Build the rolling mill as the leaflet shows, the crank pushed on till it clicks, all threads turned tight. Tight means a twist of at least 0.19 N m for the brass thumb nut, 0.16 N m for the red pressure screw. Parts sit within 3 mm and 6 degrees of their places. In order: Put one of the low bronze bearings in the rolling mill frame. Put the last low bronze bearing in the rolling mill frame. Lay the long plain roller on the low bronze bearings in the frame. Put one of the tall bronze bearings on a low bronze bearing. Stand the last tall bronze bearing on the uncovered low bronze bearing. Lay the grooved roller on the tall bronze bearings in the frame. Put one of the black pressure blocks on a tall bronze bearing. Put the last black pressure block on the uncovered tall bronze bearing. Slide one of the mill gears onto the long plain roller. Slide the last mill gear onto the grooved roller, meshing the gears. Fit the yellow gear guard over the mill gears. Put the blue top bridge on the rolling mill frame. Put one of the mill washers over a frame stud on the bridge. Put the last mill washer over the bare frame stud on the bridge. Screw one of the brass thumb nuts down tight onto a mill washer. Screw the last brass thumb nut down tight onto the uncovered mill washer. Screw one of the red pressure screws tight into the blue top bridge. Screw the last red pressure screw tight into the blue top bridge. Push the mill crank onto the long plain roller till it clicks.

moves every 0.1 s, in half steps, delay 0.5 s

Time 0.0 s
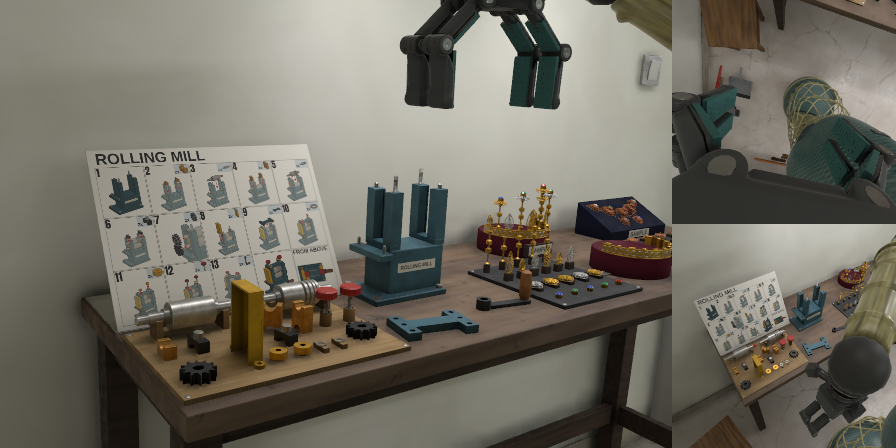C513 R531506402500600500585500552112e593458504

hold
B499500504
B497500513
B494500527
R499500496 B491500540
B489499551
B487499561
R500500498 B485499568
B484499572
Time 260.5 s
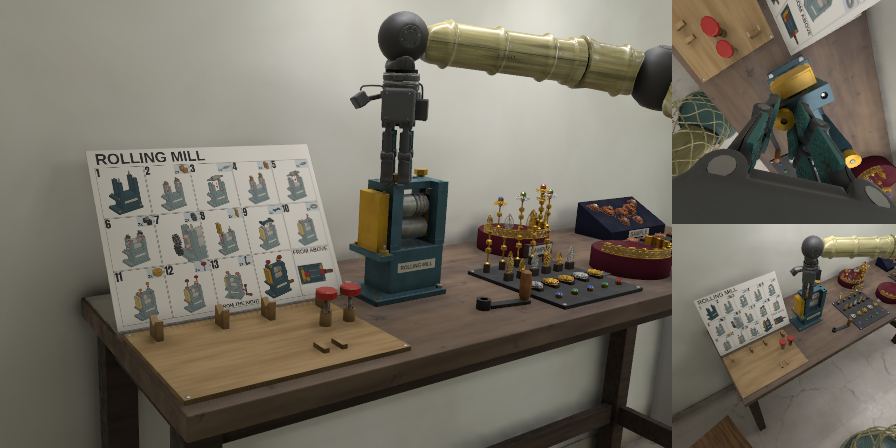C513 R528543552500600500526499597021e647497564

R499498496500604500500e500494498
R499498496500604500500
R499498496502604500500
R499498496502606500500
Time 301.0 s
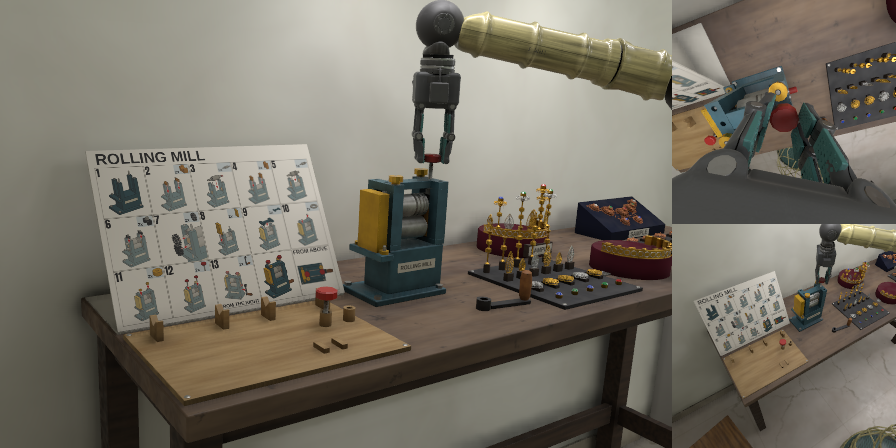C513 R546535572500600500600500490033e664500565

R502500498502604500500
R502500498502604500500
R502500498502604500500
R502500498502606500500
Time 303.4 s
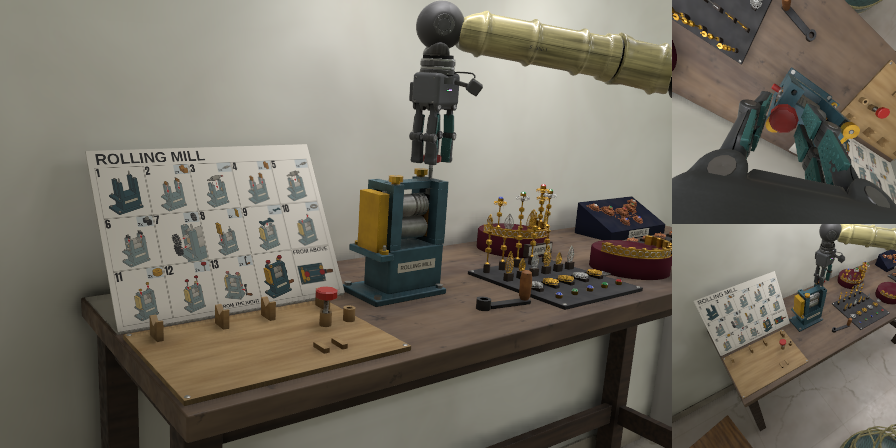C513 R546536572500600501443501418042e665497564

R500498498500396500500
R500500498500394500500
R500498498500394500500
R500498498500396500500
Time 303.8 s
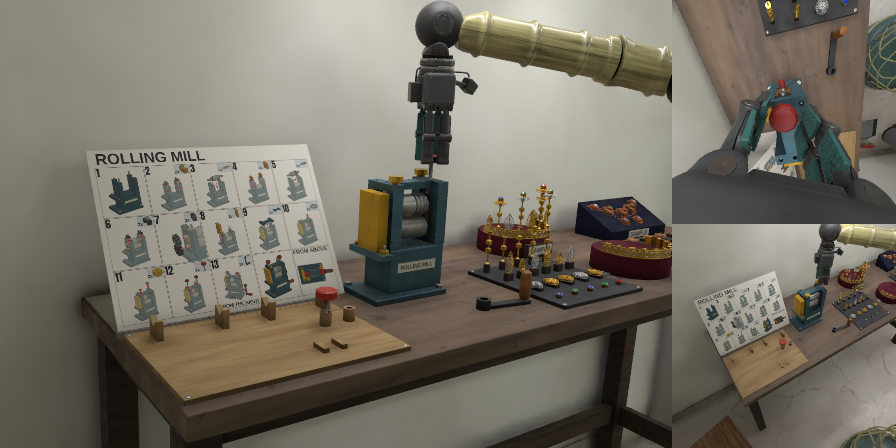C513 R546536572501600501518501402042e665498565

R500500498500396500500e498510502
R500500498500396500500
R500498498500396500500
R500498498500396498500
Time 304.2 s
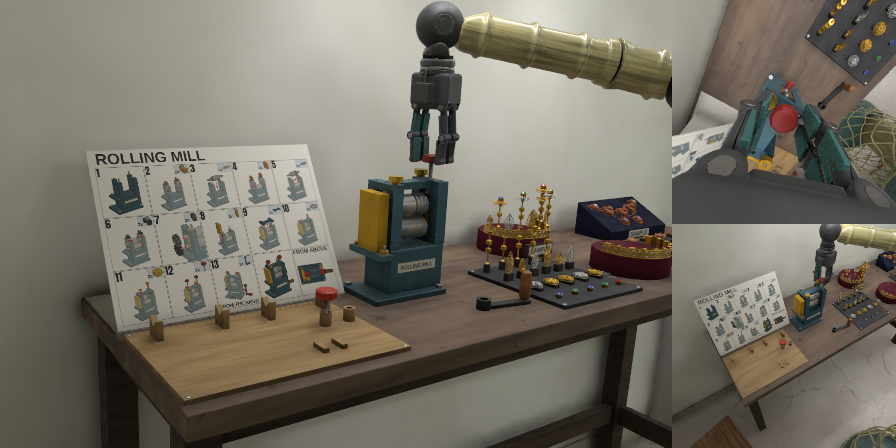C513 R546536572500600500582500443042e665499565

R500498498500396498500
R500498498500400500500
R500500498500414500500
R502500498500436500460e498510502
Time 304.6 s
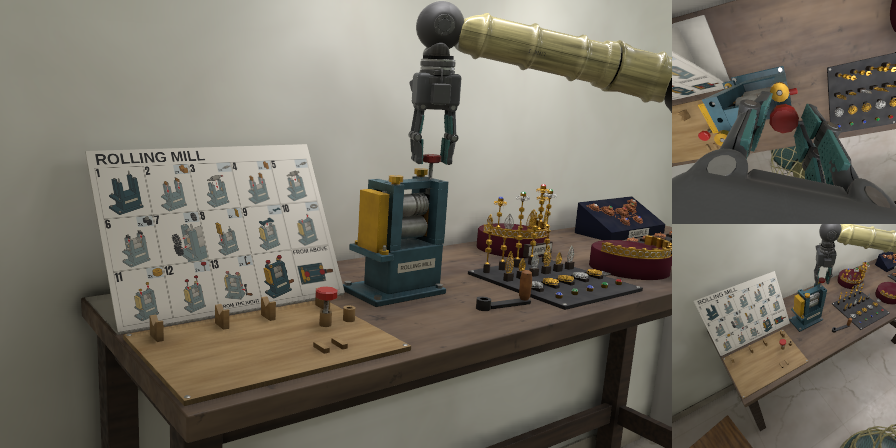C513 R546536572500600500598500518042e665501565

R500498498500466500460
R500498498500490500464
hold
hold
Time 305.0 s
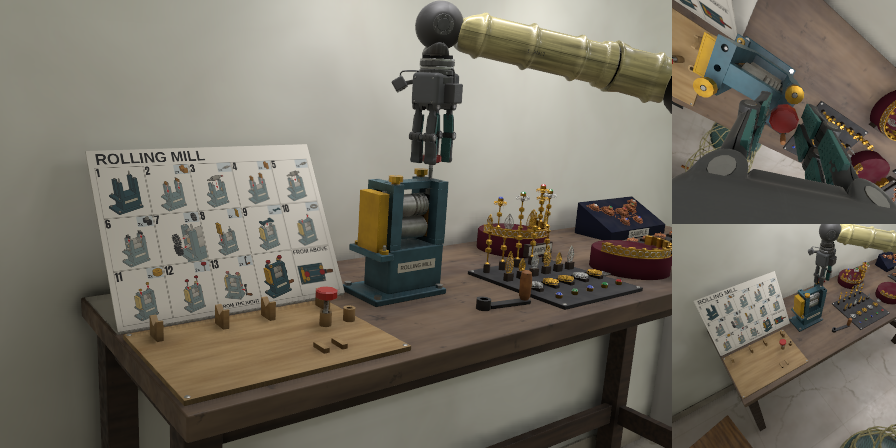C513 R546536572501600500558499581042e664501565

hold
R500498498500528500500
R500498498500558500500
R500498498500582500500
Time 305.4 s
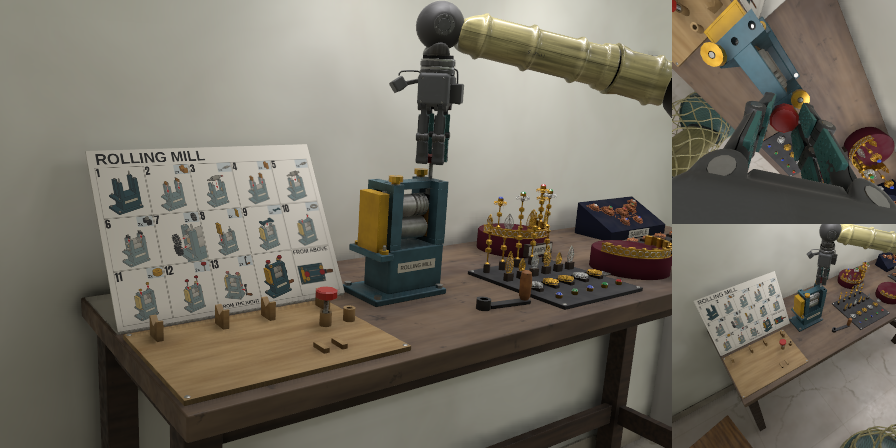C513 R546536572500600500532500595033e664502566

R500498498500596500500
R500498498502602500500
R500498498502604500500
R500498498502604500500e500500500
R500498498502604500500
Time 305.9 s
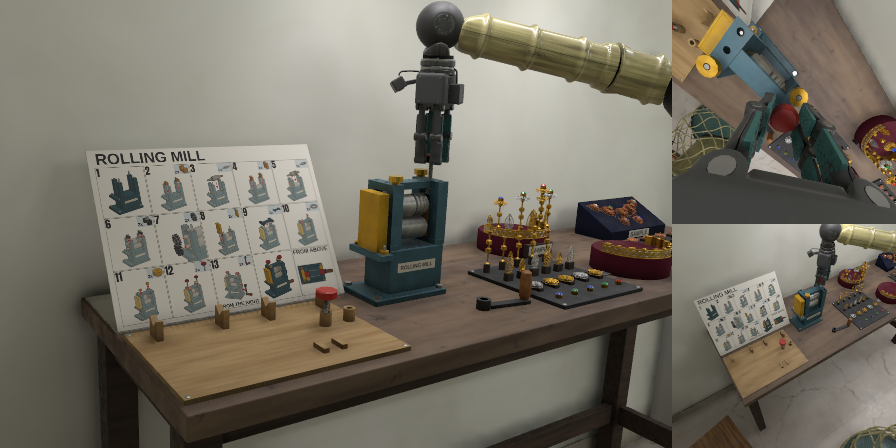C513 R546536572500600500551500586033e664502566

R500498500500604500500
R500498498500606500500
R500498498502606500500
R500498498502604500500
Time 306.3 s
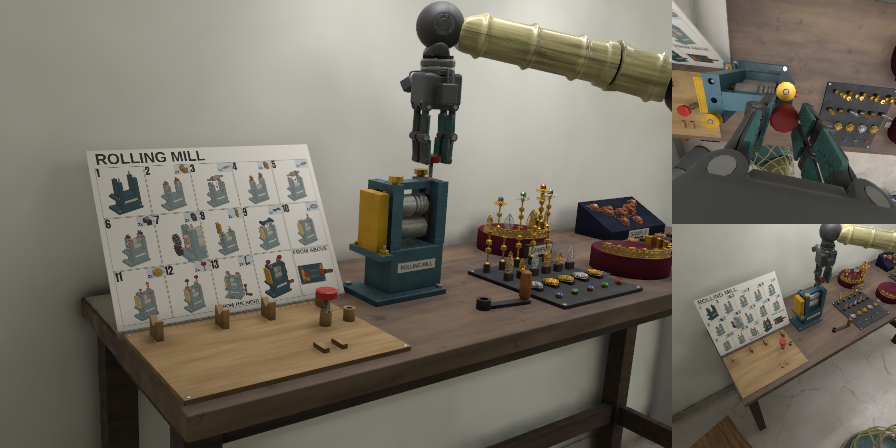C513 R546536572500600500596500529033e665500565

R500498498502604500500
R500498498500604500500e500500500
R502498498500604500500
R502498498502604500500
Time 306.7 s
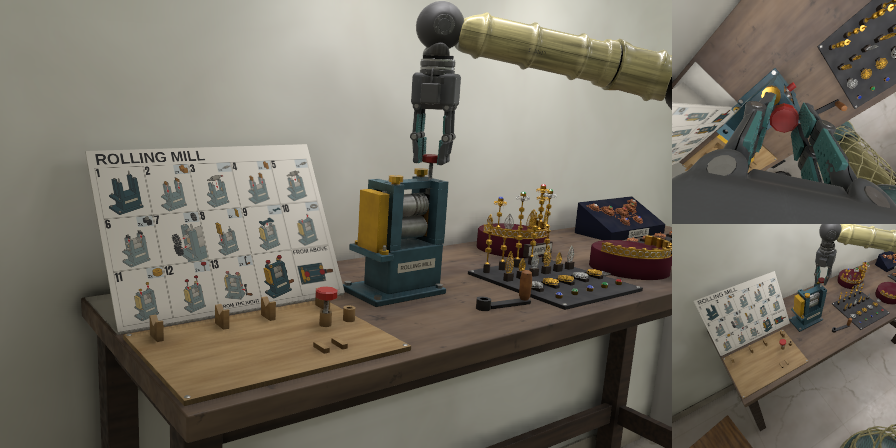C513 R546536572500600500588500453033e665500565

R502498498502606500500
R502498498502606500500
R502498498500604500500
R502498498500604500500e498498500
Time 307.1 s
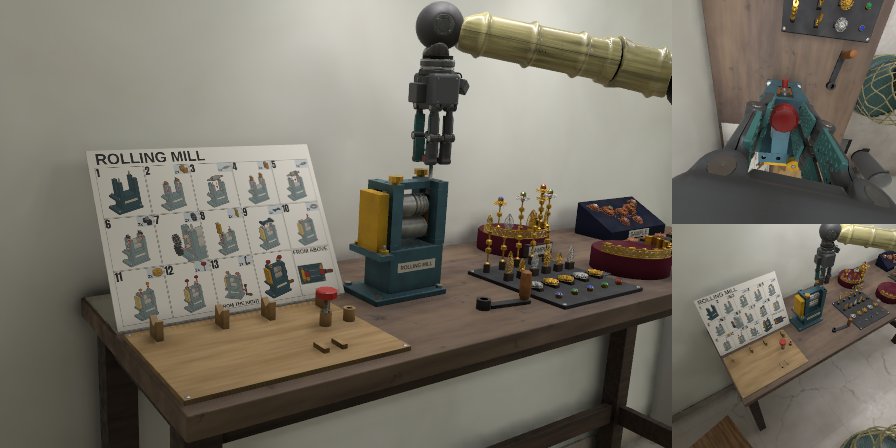C513 R546536572500600500529500404033e665499565

R499498496500600498500
R499498496500586500500
R501498496502568500510
R502498498500538500509
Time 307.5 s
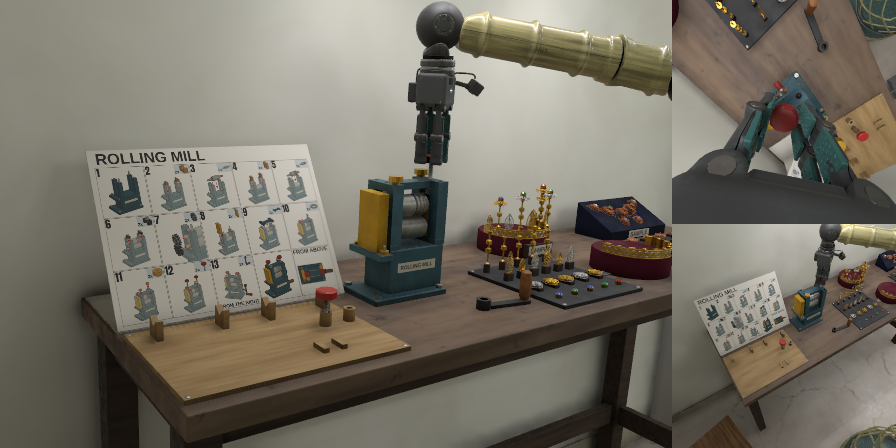C513 R546536572500600500453500412033e665497564

hold
R500498498
R500500498500492498500
R500500498500470498500
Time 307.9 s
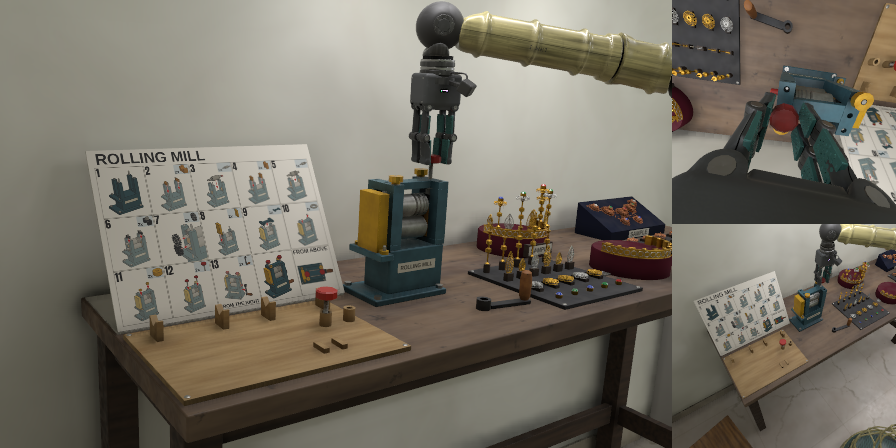C513 R546536572500600500404500471033e665496564

R500498498500442500500
R500498498500418502500
R500498498500404500500e498512502
R500500498500396500500
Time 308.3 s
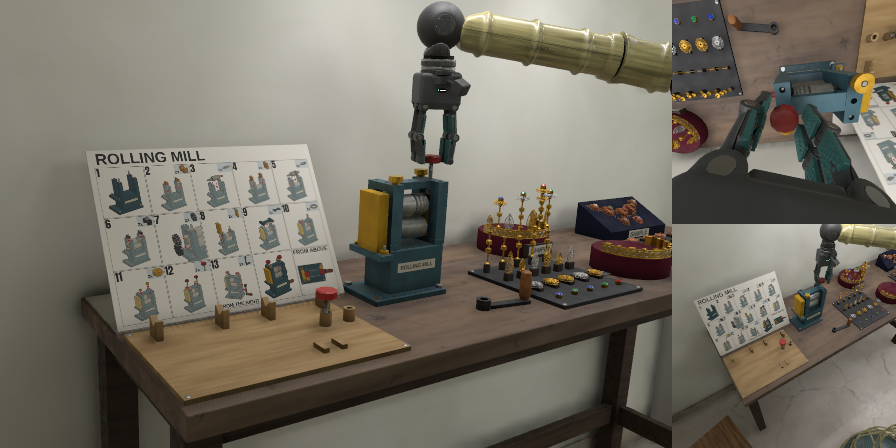C513 R546536572500600500402500481042e666496564

R500500498500394500500
R500498500500396500500
R500498498500396500500
R500498498500396500500
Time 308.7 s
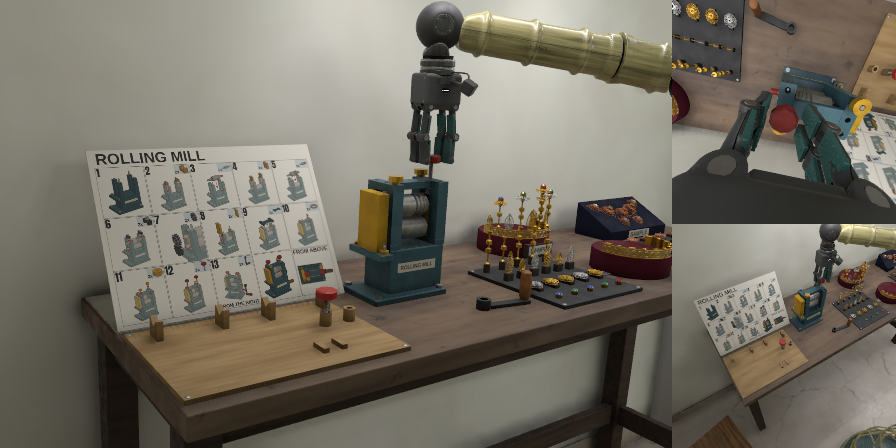C513 R546536572500600500417500445042e665496564

R500498498500396500500
R500498498500396500500e496510503
R500500498500396500500
R500500500500396498500
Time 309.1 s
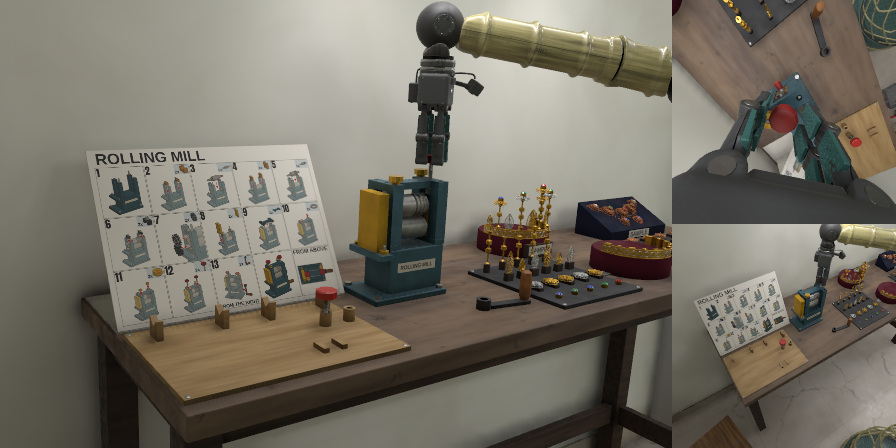C513 R546536572500600500479500402042e665498565

R500498498500394498500
R499498496500394500500
R500500498500396500500
R500500500500396500500e498510502
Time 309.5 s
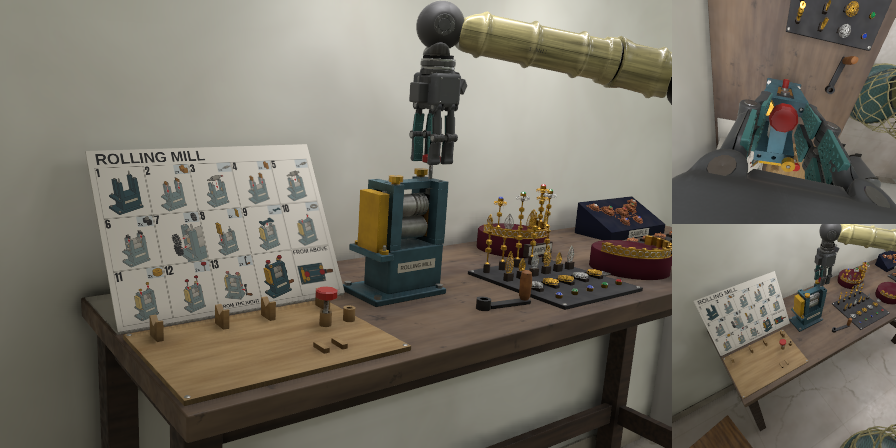C513 R546536572500600500562500422042e665500565

R500500498498396500500
R500498498498396500500
R500498498500396500500
R500498498502400500500
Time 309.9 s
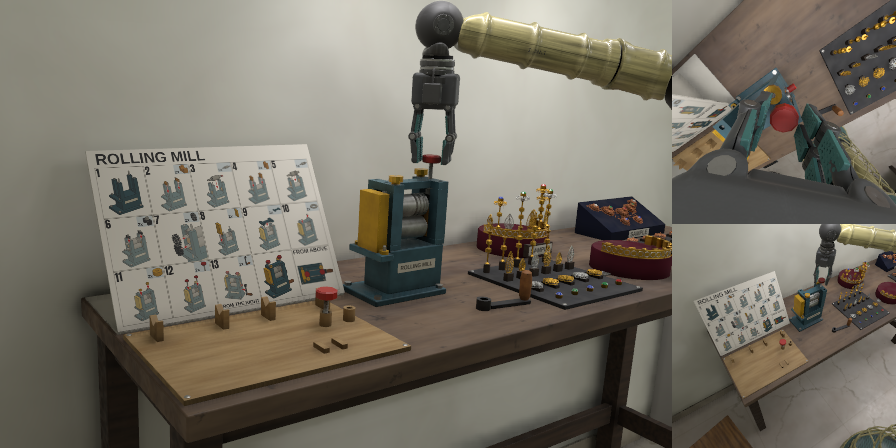C513 R546536572501600501598500480042e665500565

R500498498500416500500
R500498498500436500460
R500500498500466500460
R500500498500490500460
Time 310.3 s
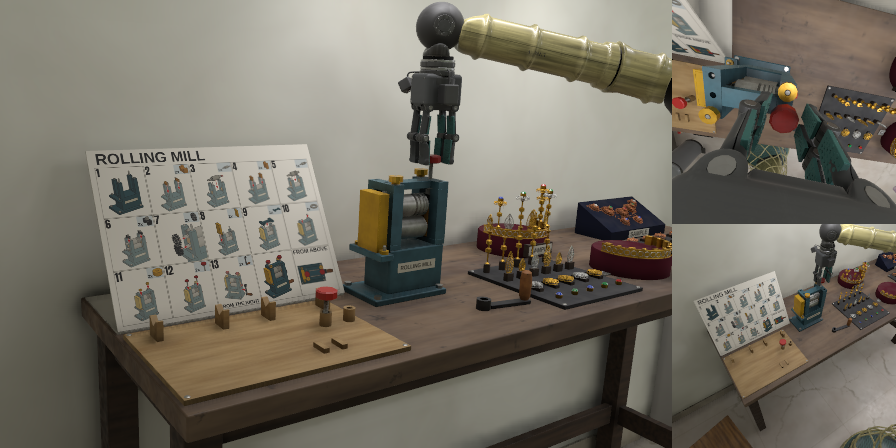C513 R546536572500600500584500554042e665501565

R500498498500500500490
R500498498500500500490
R500498498500500500490
hold
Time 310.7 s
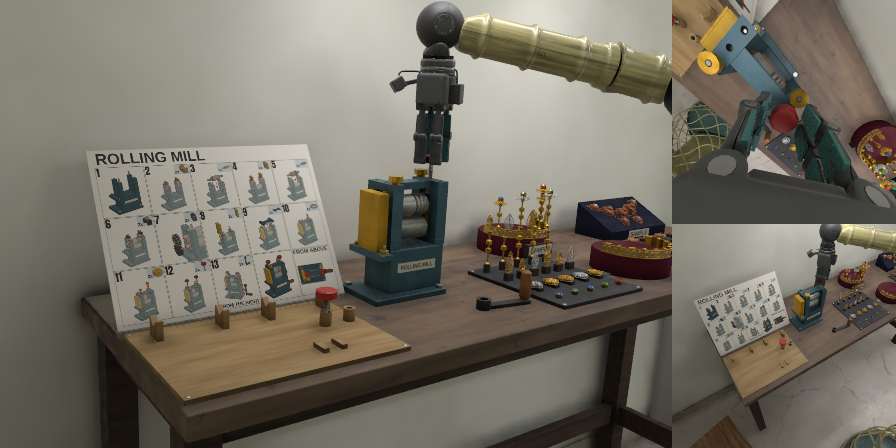C513 R546536572500600500536500593042e664502565

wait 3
R500498498500528500500e498508502
R500498498500558500500
R500498498500582500500
R500498498502596500500
R500498498502602500500
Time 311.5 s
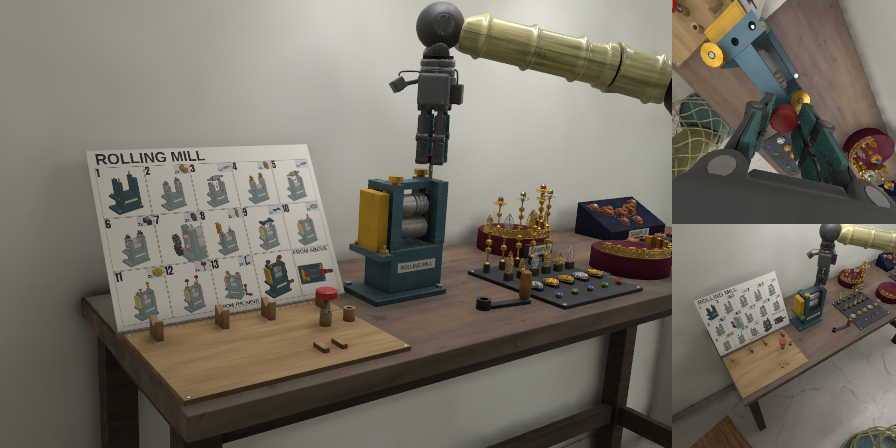C513 R546536572500600500531500595033e664502565

R500498498500604500500
R500498498500604500500
R500498498502604500500
R500500498502604500500
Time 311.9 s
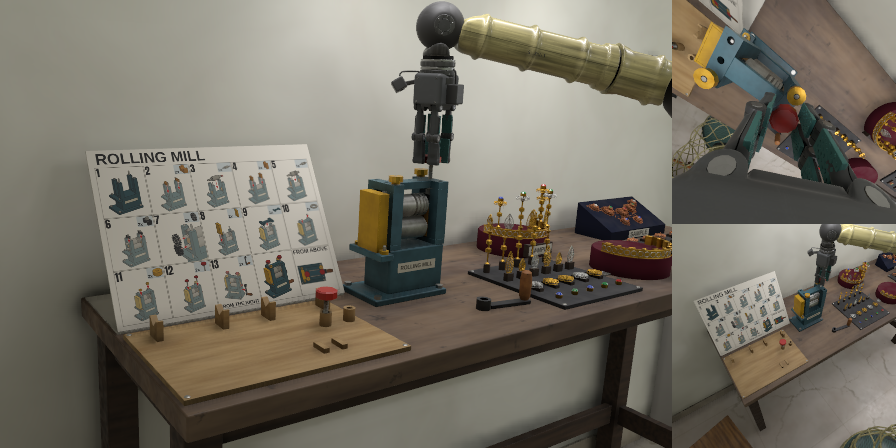C513 R546536572500600500564500577033e664502566

R500500498500604500500e498502500
R500500498500606500500
R500500498500604500500
R500500498500604500500
